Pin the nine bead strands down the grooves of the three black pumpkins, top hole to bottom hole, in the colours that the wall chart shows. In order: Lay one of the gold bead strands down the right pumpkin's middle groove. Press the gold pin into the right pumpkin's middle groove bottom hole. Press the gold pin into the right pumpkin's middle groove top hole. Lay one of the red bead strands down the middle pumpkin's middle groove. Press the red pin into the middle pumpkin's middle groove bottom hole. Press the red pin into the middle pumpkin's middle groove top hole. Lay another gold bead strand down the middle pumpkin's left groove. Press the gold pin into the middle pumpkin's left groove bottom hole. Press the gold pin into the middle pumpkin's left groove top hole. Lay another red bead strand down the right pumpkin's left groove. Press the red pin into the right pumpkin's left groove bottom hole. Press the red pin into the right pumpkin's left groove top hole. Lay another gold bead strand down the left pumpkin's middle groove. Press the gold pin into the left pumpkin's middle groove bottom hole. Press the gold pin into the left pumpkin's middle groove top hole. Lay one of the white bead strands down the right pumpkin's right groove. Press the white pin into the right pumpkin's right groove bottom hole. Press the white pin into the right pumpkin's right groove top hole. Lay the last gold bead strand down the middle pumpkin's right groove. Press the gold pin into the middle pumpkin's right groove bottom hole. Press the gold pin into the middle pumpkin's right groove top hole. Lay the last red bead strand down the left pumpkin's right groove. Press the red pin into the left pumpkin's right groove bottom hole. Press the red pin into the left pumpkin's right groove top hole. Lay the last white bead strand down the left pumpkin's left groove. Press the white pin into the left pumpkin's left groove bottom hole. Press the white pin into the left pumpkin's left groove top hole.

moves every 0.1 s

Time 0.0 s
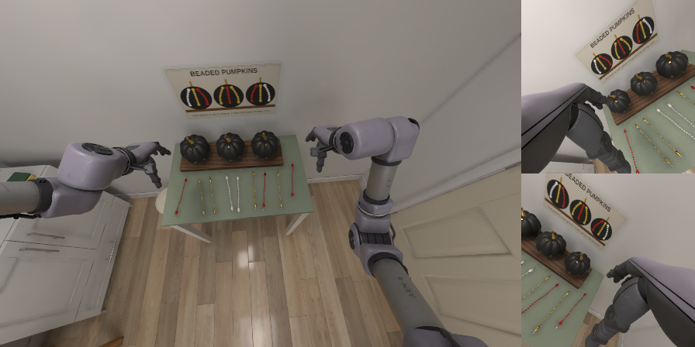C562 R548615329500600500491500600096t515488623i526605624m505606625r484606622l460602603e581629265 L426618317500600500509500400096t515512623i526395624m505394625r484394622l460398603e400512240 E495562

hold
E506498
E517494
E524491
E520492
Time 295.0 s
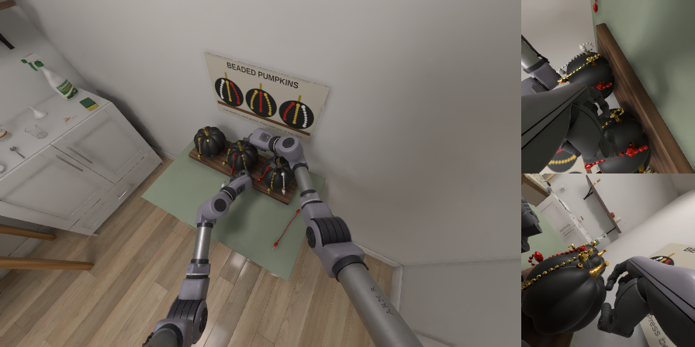C561 R493656376475584548418456536011t516528609i523565609m505543574r489540566l473538559e544620270 L480669345484539591401492486011t515472608i523435610m505456574r489460566l473462560e449653222 E500560

R500508499 L500501503497497498500
R500507498 L499502505499499499500
R500506498 L499503506
R500505498 L499503507
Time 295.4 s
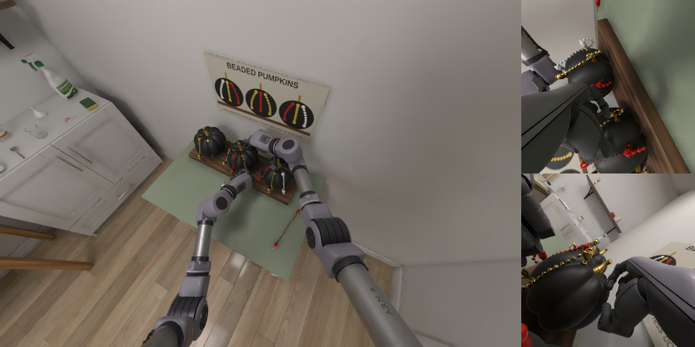C561 R493658376475584549418455536011t516528609i523566609m505543574r489540566l473538559e544621270 L480670347483541590401493484010t515472608i522437608m505456574r489460566l473462560e449653224 E500560

R500505498 L499503507
L498503508
Ri500498501 L497503508i500496504
L496504509i500495506
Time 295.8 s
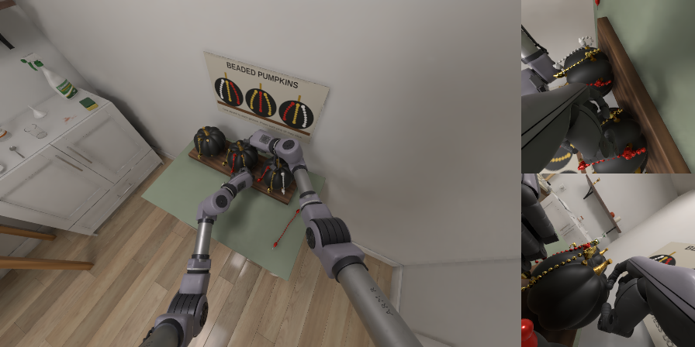C561 R493658376475584549418455536011t516528609i523566609m505543574r489540566l473538559e544621270 L480671348484541590401494485009t515472608i522438606m505456574r489460566l473462560e449652226 E500560

Ri500497501 Li500494507
L498502505
R499503499 L498500501i500493507
R499499500 L498498495
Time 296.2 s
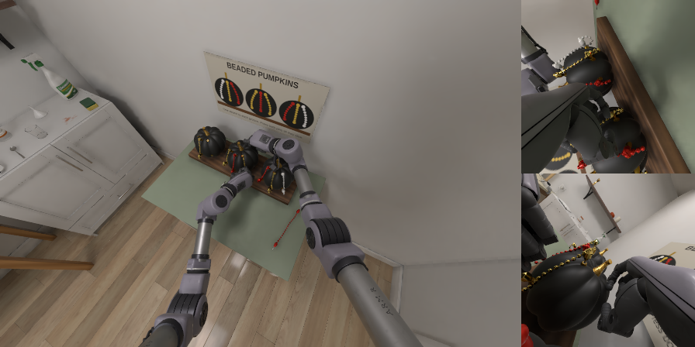C561 R493657376475584548418455536010t516528609i522564610m505543574r489540566l473538559e544621270 L479670348483541590401493485010t515472608i522436610m505456574r489460566l473462560e449652226 E500560

R498490498500497498500i500498500 L501494486i501493506
R497481494502495495500 L504491478
R496479490503492492500i500501500 L504492479i500500499
R494485486503490490500i500501500 L502494486i500504496
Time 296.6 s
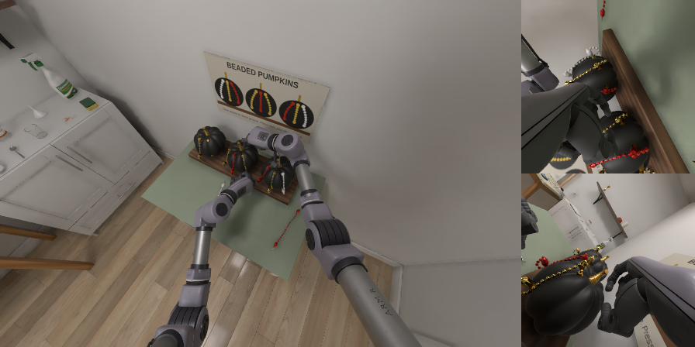C561 R492650372478585549412462527010t516529609i522564610m505543574r489540566l473538559e543622269 L480667340483541590402493484013t515472608i523432613m505456574r489460566l473462560e450654219 E500560

R494488485503489489500 L501496494i500504496
R495492483503489489500
R494495483503489489500 Li500501499
R494497483503488488500
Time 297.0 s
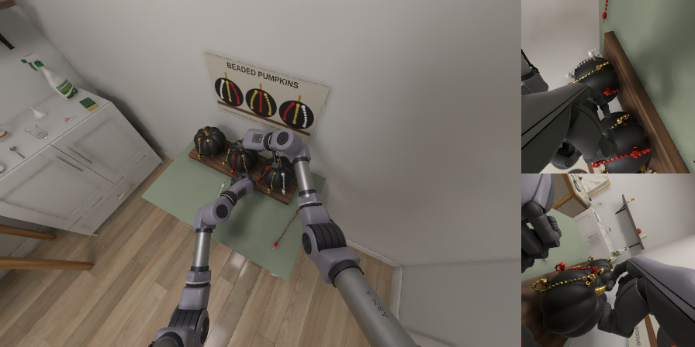C561 R489647365485585550403477510010t516529609i522564610m505543574r489540566l473538559e541624267 L481666339483541590401493484011t515472608i523435610m505456574r489460566l473462560e450654217 E500560

R494500484503489489500
R495503485503490490500
R495504488502491492500
R496504492501494494500
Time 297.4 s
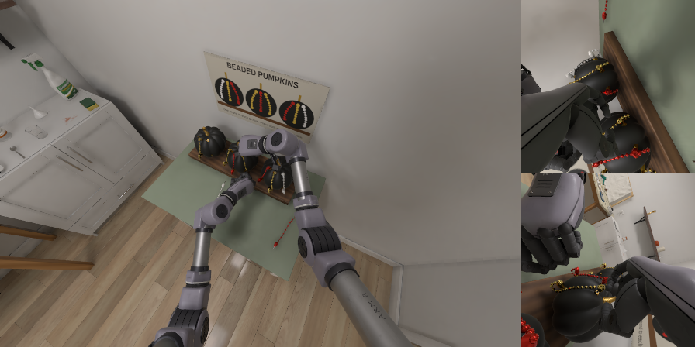C561 R487648359490585552401491495010t516529609i522564610m505543574r489540566l473538559e538625265 L481666339483541590401493484011t515472608i523435610m505456574r489460566l473462560e450654217 E500560

R499502496501497497500
R500501498
hold
hold
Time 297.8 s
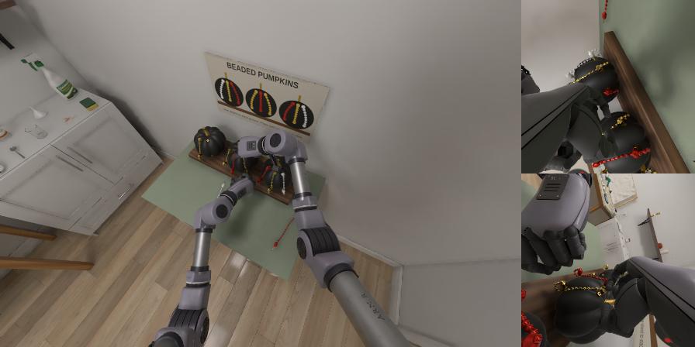C561 R487649359490585552400493493010t516529609i522564610m505543574r489540566l473538559e538626264 L481666339483541590401493484011t515472608i523435610m505456574r489460566l473462560e450654217 E500560

R499503502
R499506503499499500500
R498507503
R499506504i500501500
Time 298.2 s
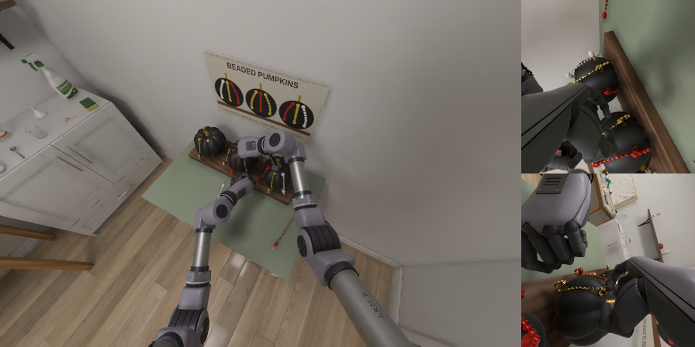C561 R486650360490585551401492492009t516529609i522562608m505543574r489540566l473538559e538624266 L481666339483541590401493484011t515472608i523435610m505456574r489460566l473462560e450654217 E500560

R499506503
R499507503
R499508503i500504504
R499508503i500505505
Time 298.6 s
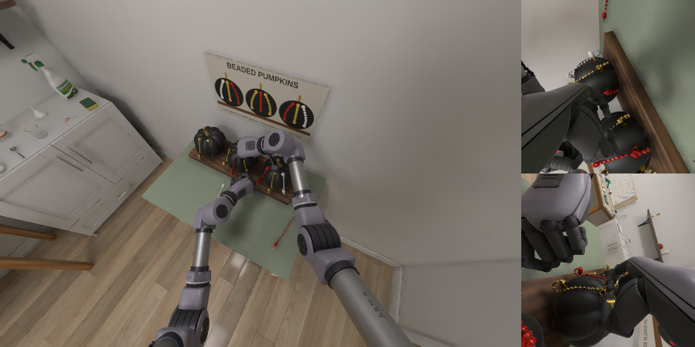C561 R486652361489585551401492492009t516529609i522562607m505543574r489540566l473538559e538624266 L481667339483541590401493484011t515472608i523435610m505456574r489460566l473462560e450654217 E500560

R500509503i501506505
R500507503
Ri501507505
Ri501508506
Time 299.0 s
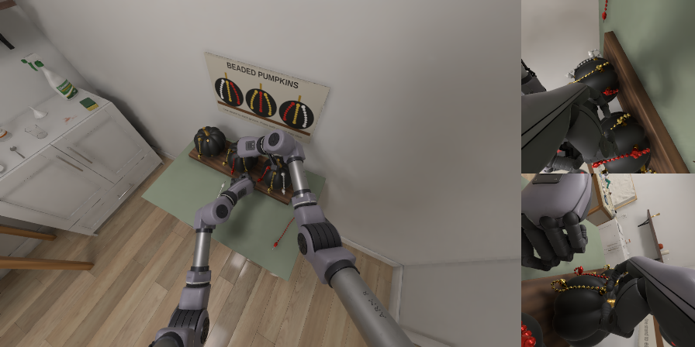C561 R486652361489585551401492492009t516529609i522562607m505543574r489540566l473538559e538623267 L481667339483541590401493484011t515472608i523435610m505456574r489460566l473462560e450654217 E500560

R501507502
Ri501509507
R501503499i501509507
R502498496i501510508
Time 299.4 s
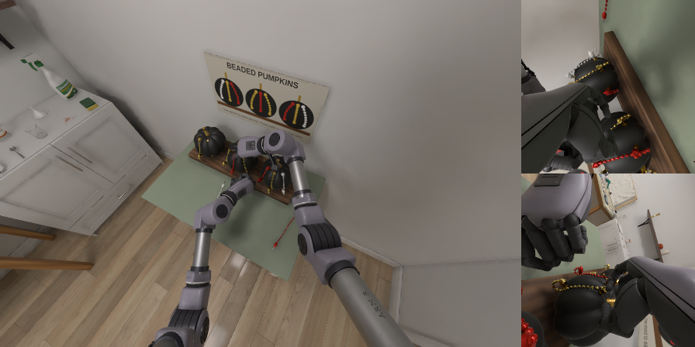C561 R486651360489585552401492492010t516529609i522564610m505543574r489540566l473538559e538623267 L481667339483541590401493484011t515472608i523435610m505456574r489460566l473462560e450654217 E500560

R502493493i501509506
R502488492
R502483493i500503501
R502481494i500495496 L500500500
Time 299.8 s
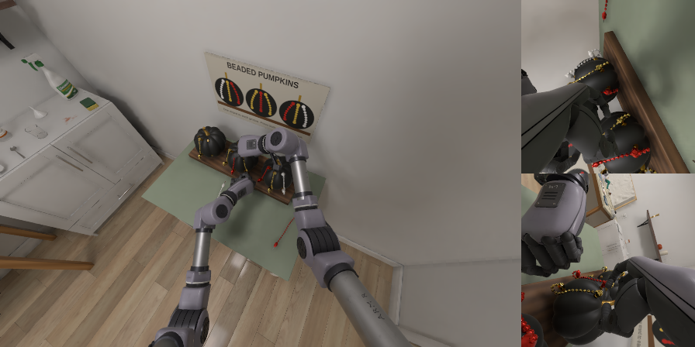C560 R486645358489585552401493491014t516528609i523572615m505543574r489540566l473538559e538625266 L480666340482541589402493483011t515472608i523435610m505456574r489460566l473462560e451654218 E500560

R501484495i500493495
R500490497
R500495499i500497498
hold
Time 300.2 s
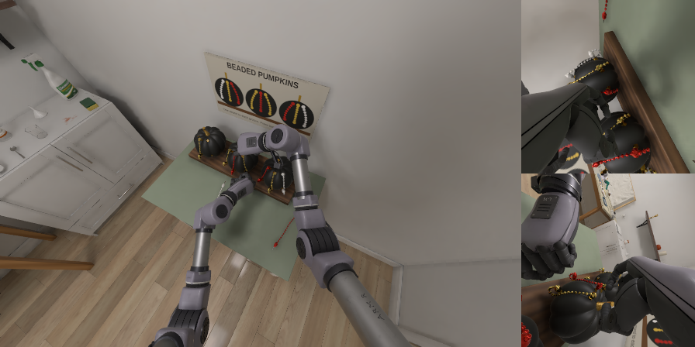C561 R487642356490585552401493493011t516528609i523565610m505543574r489540566l473538559e537625265 L481666339483541590401493484011t515472608i523435610m505456574r489460566l473462560e450654217 E500560

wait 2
B500500499
B496504492
B491510479
B484518464
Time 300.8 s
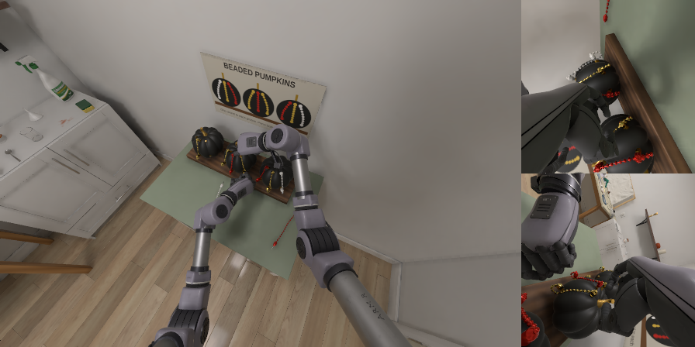C560 R489641356491585552400493494010t516529609i522565609m505543574r489540566l473538559e537625263 L482666339484541590401493485011t515472608i523435610m505456574r489460566l473462560e450654217 E500560

B479525452
B474531441
R499500499 B472534434
B471536429
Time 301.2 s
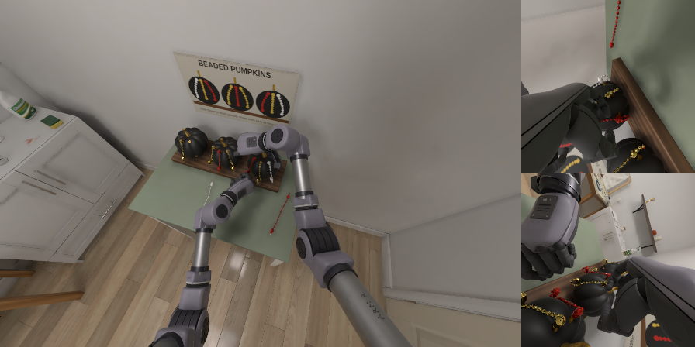C560 R488640356490585552400493494010t516529609i522565609m505543574r489540566l473538559e537624264 L481665339483541590401493485011t515472608i523435610m505456574r489460566l473462560e450653217 E500560

B470537428
B472534433
B475531439
B478527447
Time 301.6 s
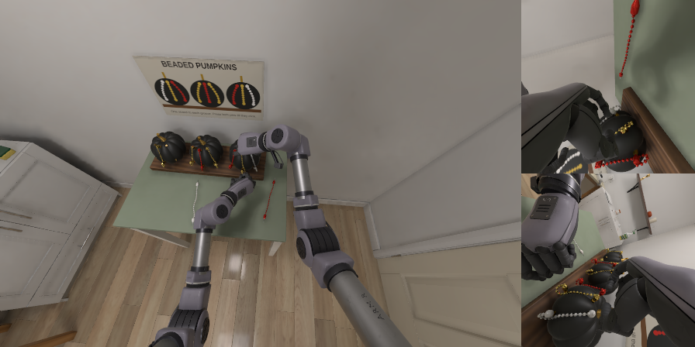C560 R488641357490585552400493494010t516529609i522565609m505543574r489540566l473538559e537625265 L481666340483541590401493485011t515472608i523435610m505456574r489460566l473462560e449653218 E500560

B483520460
B489512475
B496505489
hold
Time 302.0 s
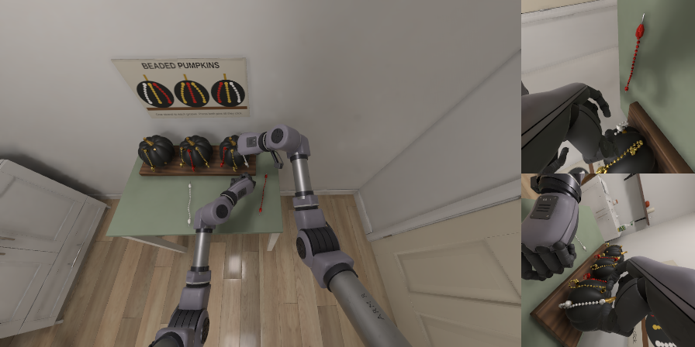C560 R487642354489585551401493491010t516529609i522565609m505543574r489540566l473538559e539626263 L481667336481541589402493483011t515472608i523435610m505456574r489460566l473462560e453655214 E500560

hold
hold
hold
hold
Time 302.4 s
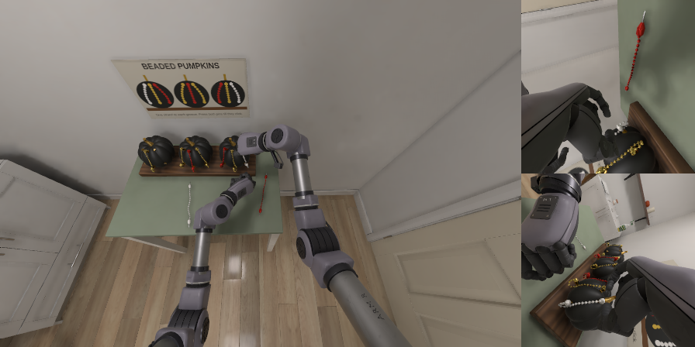C560 R487642354489585551401493491010t516529609i522565609m505543574r489540566l473538559e539626263 L481667337481541589402493483011t515472608i523435610m505456574r489460566l473462560e453655214 E500560

hold
R502504501500501500500 L502503500497500499500
R504508502501502500500 L504507500493501498500
R506512503502503501500 L506511500488501497500
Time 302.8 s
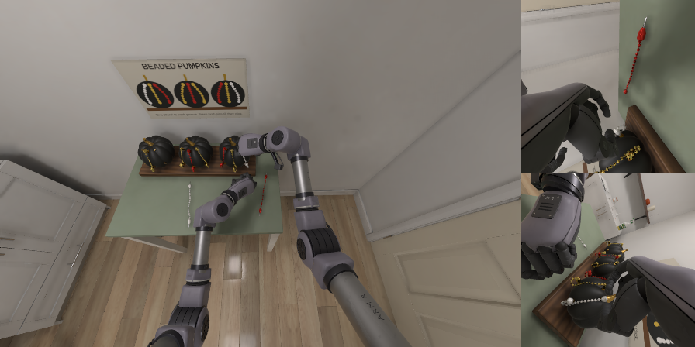C560 R488644354490585552401493493010t516529609i522565609m505543574r489540566l473538559e539626262 L482669336483548586401494484011t515472608i523435610m505456574r489460566l473462560e452654215 E500560

R508515504503504501500 L507514500484501497500
R509517503502505500500 L508515500483502496500
R509518503502505500500 L508514499482502496500
R508517504503505501500 L507513498481501497500
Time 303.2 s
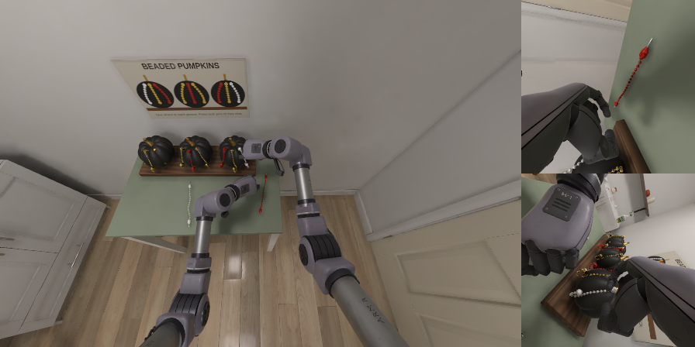C560 R492652356493583556400492500010t516529609i522565609m505543574r489540566l473538559e541630259 L486676336488569571401495488011t515472608i523435610m505456574r489460566l473462560e452653223 E500560

R508517503503505501500 L507511498482501497500
R509517503503505501500 L507510497482501497500
R509516503503505501500 L506508495482500497500
R509516503502505500500 L506507494482500497500
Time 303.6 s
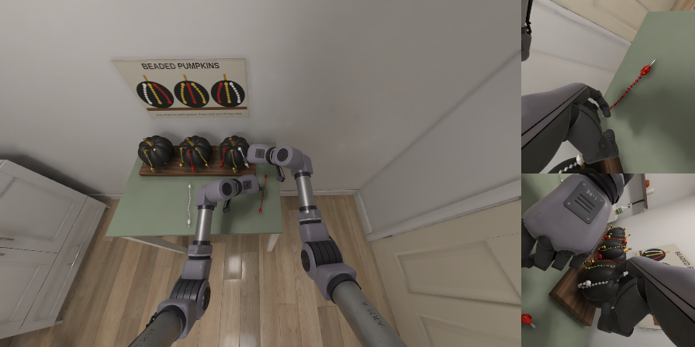C560 R496659358496580560401490507010t516529609i522565609m505543574r489540566l473538559e543634255 L489681333492586550401496489011t515472608i523435610m505456574r489460566l473462560e452649232 E500560

R509517502502505500500 L506506493481501498500
R509516502502504501500 L506505493481501498500
R509515502502504501500 L507505492482500498500
R509515502502505500500 L507504491482500498500
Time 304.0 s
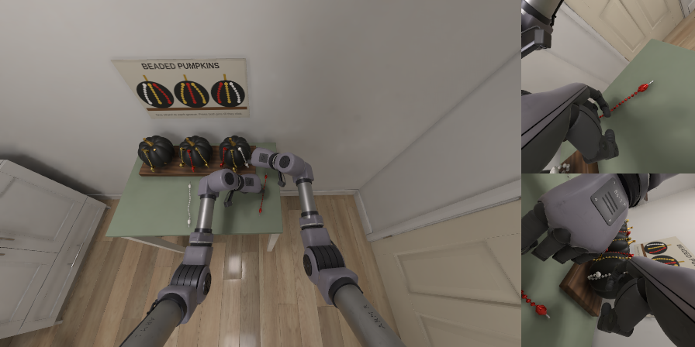C560 R500666359500579562402489514010t516529609i522565609m505543574r489540566l473538559e545637253 L492684328495597524400497491011t515472608i523435610m505456574r489460566l473462560e452645241 E500560

R509515502502505500500 L507504490482500499500
R509515502502505501500 L507504489482500499500
R510516502502505501500 L508505488482500499500
R510518501502505500500 L508506487481500500500
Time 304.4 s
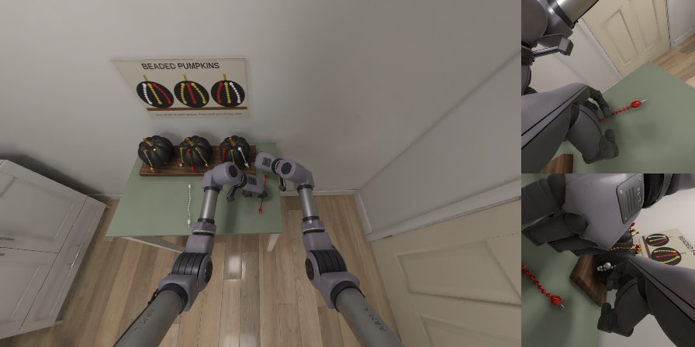C560 R505672360504577564403488521010t516529609i522565609m505543574r489540566l473538559e546639250 L495686322496600497400496492011t515472608i523435610m505456574r489460566l473462560e453641248 E500560

R509518500503505500500 L508506487481500500500
R509518499503505501500 L508507486482499501500
R509519498502505500500 L508508485482499501500
R509520498502506500500 L509507484482500501500
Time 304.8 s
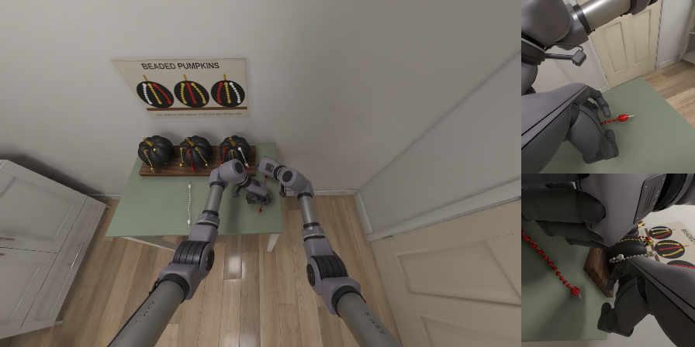C560 R509681359509575566405486528010t516529609i522565609m505543574r489540566l473538559e547642247 L499690315495595469401492493011t515472608i523435610m505456574r489460566l473462560e455635255 E500560

R508519498502505500500 L508506484484500502500
R507516498502504500500 L506505486487500502500
R505512498502503500500 L505503490491499501500
R502505499501502500500 L503501495495499500500
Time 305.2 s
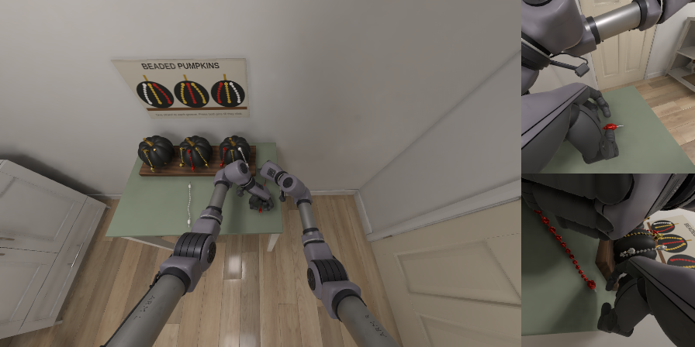C560 R512687359512573567407485533010t516529609i522565609m505543574r489540566l473538559e548643244 L501691309493588453401489494011t515472608i523435610m505456574r489460566l473462560e456631260 E500560

hold
R500500500
hold
hold
L499503500
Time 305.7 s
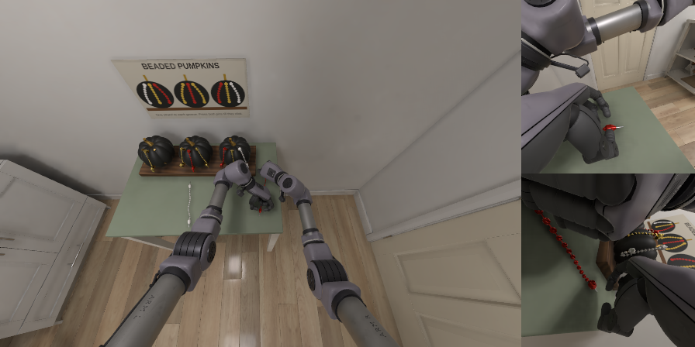C560 R512687359512573567407485533010t516529609i522565609m505543574r489540566l473538559e547643244 L501691308493587452401489494011t515472608i523435610m505456574r489460566l473462560e457630260 E500560

L500505501501500500500
L500506501
L500506500
L500505500
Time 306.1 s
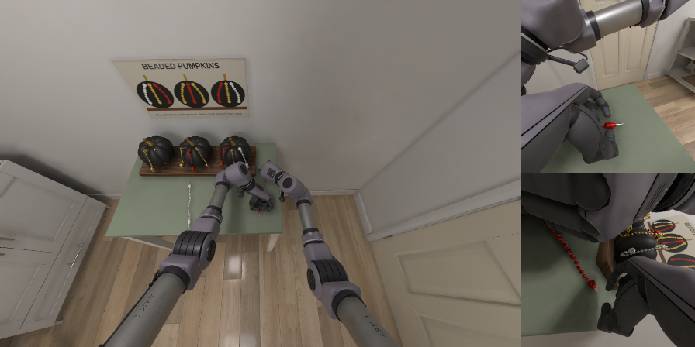C560 R512687359512573567407485533010t516529609i522565609m505543574r489540566l473538559e547643244 L501694309493588452401489494011t515472608i523435610m505456574r489460566l473462560e456630261 E500560

L500505500
L500505501
L500505500
hold
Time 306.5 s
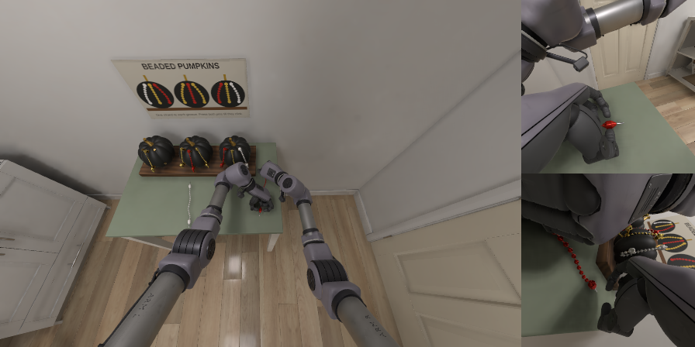C560 R512687359512573567407485533010t516529609i522565609m505543574r489540566l473538559e547643244 L501695309494588453401490494011t516472608i522436609m505456574r489460566l473462560e456629262 E500560

L499505499
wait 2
Li500499502
Li500500501
Lt499496500i500504501
hold
Lt499496500
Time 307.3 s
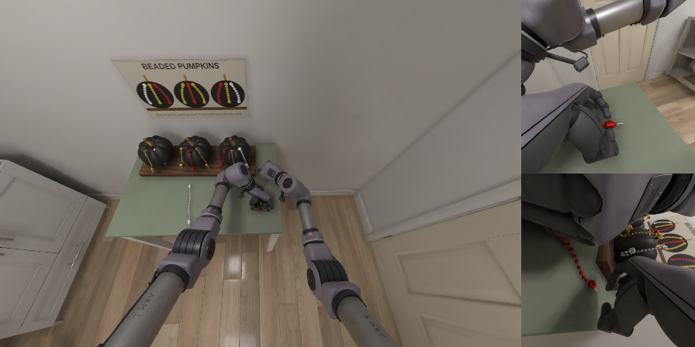C560 R512687359512573567407485533010t516529609i522565609m505543574r489540566l473538559e547643244 L502695309494588453401490494007t516470608i522439609m505456574r489460566l473462560e456629262 E500560

Lt499497501i499504501
hold
Lt499498501i499504501
Lt499497500i499505500
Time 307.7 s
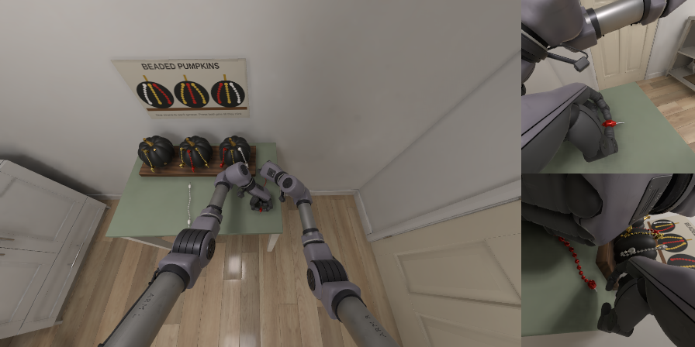C560 R512687359512573567407485533010t516529609i522565609m505543574r489540566l473538559e547643244 L501695309494588453401490494003t516468608i522442609m505456574r489460566l473462560e456629262 E500560

Lt499502500i500500501
Lt500496498i500505497m500500499r500500499l500500499
Lt500490496i499509495m500500497r500500497l500500497
Lt501485494i499513492
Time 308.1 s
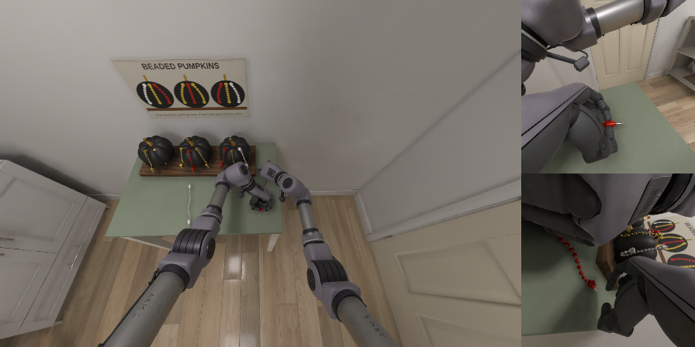C560 R512687359512573567407485533010t516529609i522565609m505543574r489540566l473538559e547643244 L501695309494588453401490494001t516467607i522445608m505456573r489460565l473462559e456628262 E500560

Li499512493m500500497r500500497
L499505497m500500497r500500497l500500498
Lm500500497l500500498
L500501498m500500497r500500497l500500498
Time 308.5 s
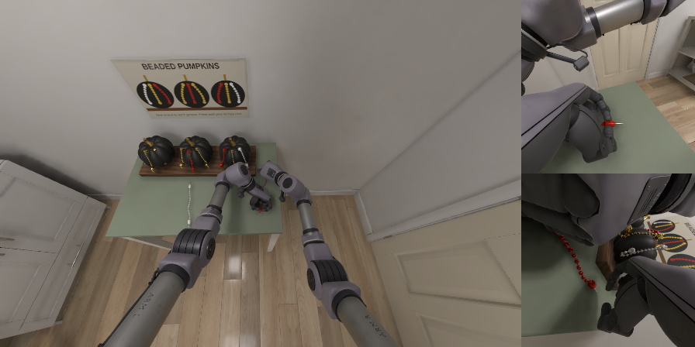C560 R512687359512573567407485533010t516529609i522565609m505543574r489540566l473538559e548643244 L501695309494588453401490494000t516466607i522445608m505456569r489460561l473462556e456628262 E500560

L500496500501501500500m500500497r500499497l500500498
R502498502501500501500 L498490503502502498500
R504497505502499501500 L496486507503504496500t502491497i499509496m500500497r500499498l500499498
R506496506503499501500 L494485511506506494500t502495499i499505498m500500497r500499498l500499498
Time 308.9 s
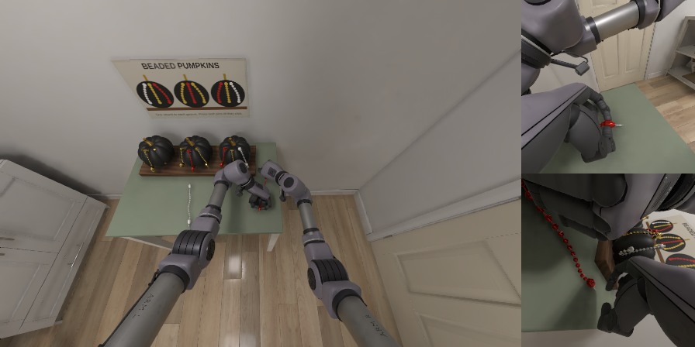C560 R513686360511572568407484532010t516529609i522565609m505543574r489540566l473538559e548643244 L500691311495590456400493497000t514465607i522445609m505456566r488459558l473462554e456629262 E500560

R507496506505499501500 L494485513509508492500
R505497503505499502500 L494488512511508491500m500499498r500499499l500499498
R502499501504500502500 L494490510512508491500t502494497r500498499
R499501498504500501500 L495493507512508492500
